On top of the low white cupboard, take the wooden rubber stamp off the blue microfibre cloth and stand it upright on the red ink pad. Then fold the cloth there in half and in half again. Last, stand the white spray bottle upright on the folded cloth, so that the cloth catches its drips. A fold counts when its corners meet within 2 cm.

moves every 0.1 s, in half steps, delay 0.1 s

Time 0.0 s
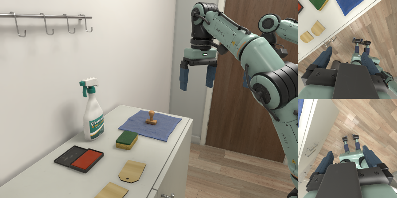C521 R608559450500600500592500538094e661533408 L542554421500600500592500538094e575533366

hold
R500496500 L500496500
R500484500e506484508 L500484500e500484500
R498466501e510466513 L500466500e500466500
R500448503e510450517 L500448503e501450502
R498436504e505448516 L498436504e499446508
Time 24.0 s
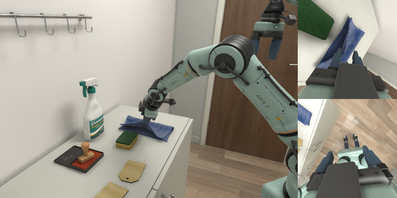C521 R608533450500600500592500538094e670501417 L497606465476580555492442581037e554520385

L508498504485464479500
L510498503483464480500
L510496503484464482500
L511498504484464482503
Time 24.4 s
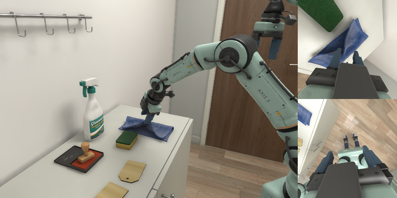C521 R608533450500600500592500538094e670501417 L498605465476588541467453582040e559520394

L511498504486464481500
L512498506486464481500
L514496505486464481500
L514496505486464481504
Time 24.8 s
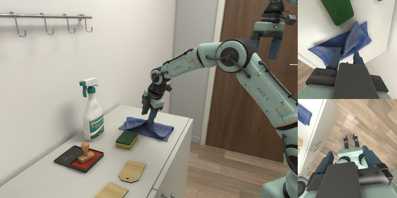C521 R608533450500600500592500538094e670501417 L500605466479594527444465575043e563522402

L512496503485464479500
L514496505485464479500
L512496506485466479500
L512496506486466481503
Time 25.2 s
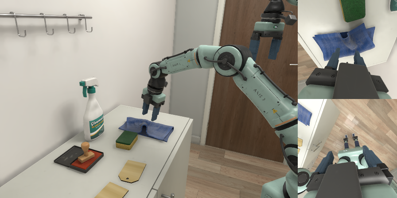C521 R608533450500600500592500538094e670501417 L503604467487598514425481563047e563528409

L511498504487468482500
L512498503488472484500
L510498503490478487500
L507498502493484490500
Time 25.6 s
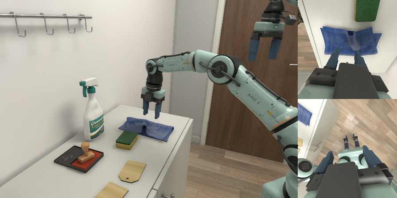C521 R608533450500600500592500538094e670501417 L505603468496600504412495547050e561536414

L504498502496490495500
L503500500
hold
hold
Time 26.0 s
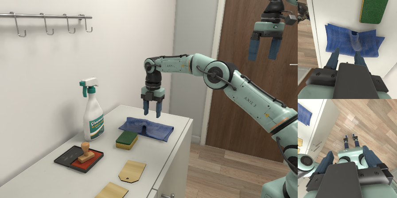C521 R608533450500600500592500538094e670501417 L506603468500600501409500540050e559540416

hold
L490502500505496504495
L479506498510490507486
L465508493518484511500
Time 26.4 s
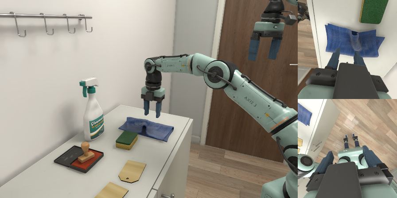C521 R608533450500600500592500538094e670501417 L505603468500600501408499540045e560540416

L456512491524480512491
L449512488528476514500
L447512489528476514491
L448512491526476515500
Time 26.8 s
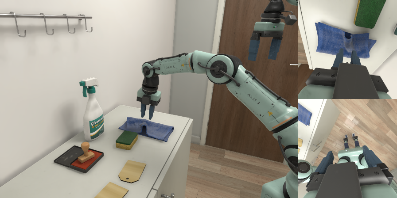C521 R608533450500600500592500538094e670501417 L498605467492599514405488528027e560534411

L448512491526476515491
L450512490529476516500
L449510488529476516493
L449512488526478515500
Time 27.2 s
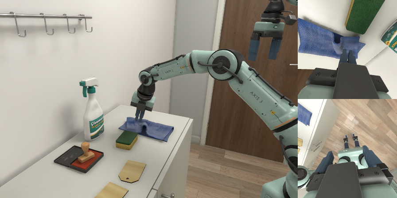C521 R608533450500600500592500538094e670501417 L489607465479594528404476510007e559530406

L448518486522480513500
L453534487516486508500
L462546486
L476548491
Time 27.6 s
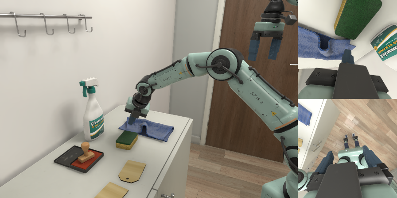C521 R608533450500600500592500538094e670501417 L480611463468587538406467494000e556529403

L486538495
L497520500
L500510500
hold
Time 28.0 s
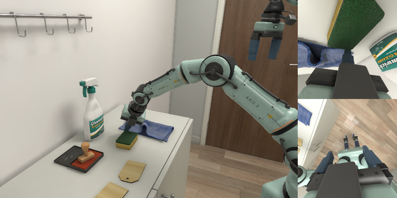C521 R608533450500600500592500538094e670501417 L476618461467586539406467493000e552533403

L500500500
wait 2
L501504502
L500508503
L500514503
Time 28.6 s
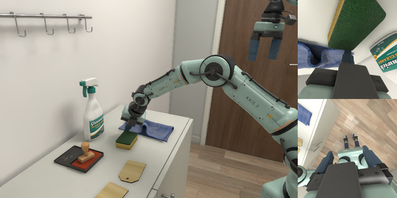C521 R608533450500600500592500538094e670501417 L476618461467586539406467493000e552533403

L500514503
L500514500
L500514500
L500514500
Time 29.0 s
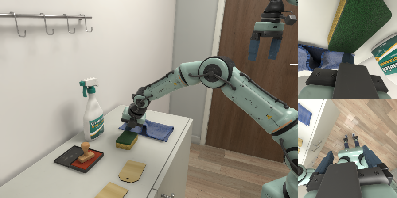C521 R608533450500600500592500538094e670501417 L476621462467586539406467493000e552535404

L500514500
L500500500
hold
L500500500
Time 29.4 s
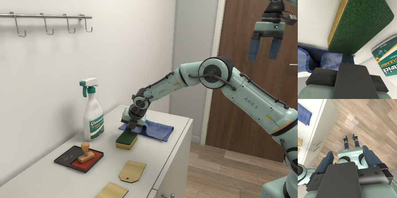C521 R608533450500600500592500538094e670501417 L476621462467586539406467493000e551535404

hold
hold
hold
L500504500
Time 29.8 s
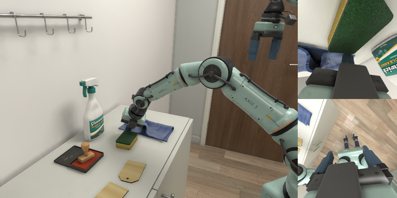C521 R608533450500600500592500538094e670501417 L476621462467586539406467493000e552535404

L497504500
L494504502500506500500
L489504506500510500500
L483504510500516500500
L479504515500518500500
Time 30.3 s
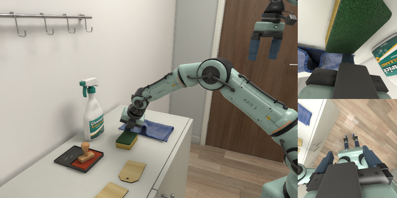C521 R608533450500600500592500538094e670501417 L475621462468586540406467496000e550536403

L477504517500520500500
L479504518500522500500
L479504518500522500500
L477504519500522500500
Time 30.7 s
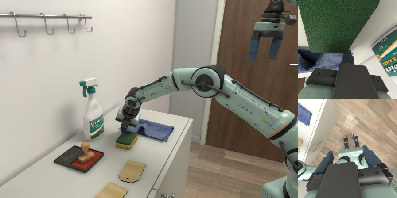C521 R608533450500600500592500538094e670501417 L472621465474586544406467508000e546542403

L480504520500522500500
L481504519500520500500
L486504518500518500500
L489504516500514500500
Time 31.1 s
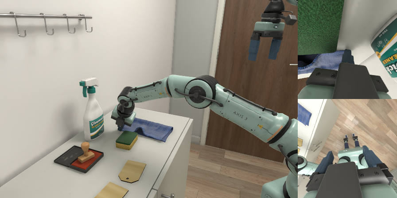C521 R608533450500600500592500538094e670501417 L468621468479586547408467520000e542550403

hold
L496504505500504500500
hold
hold
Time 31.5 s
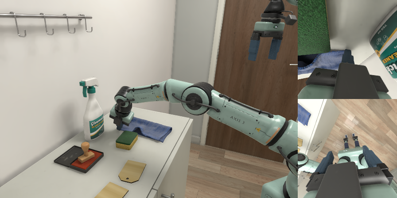C521 R608533450500600500592500538094e670501417 L467621470482586548409467525000e540556403

hold
L497504510502502503500
L496506518503504508500
L495504524504504509500
L495504524504504509500
